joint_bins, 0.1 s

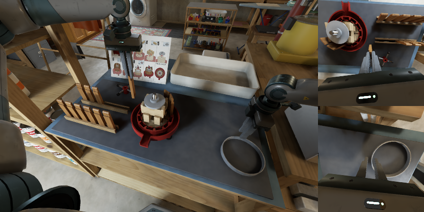R joints 101 45 -114 113 -89 72 -24, 559 -245 60, 1 0 -100, -100 1 -1, 24. L joints 115 48 -106 102 106 -90 61, 594 299 244, 0 1 -100, -18 98 1, 8. Torso joints 657. Base. Head 17 46. Camera 133 23 583, 66 20 -72, 29 -96 0

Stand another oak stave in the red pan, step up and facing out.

128 128 128 128 128 128 128 47 130 122 124 128 130 132 159 0 128 128 128 128 128 128
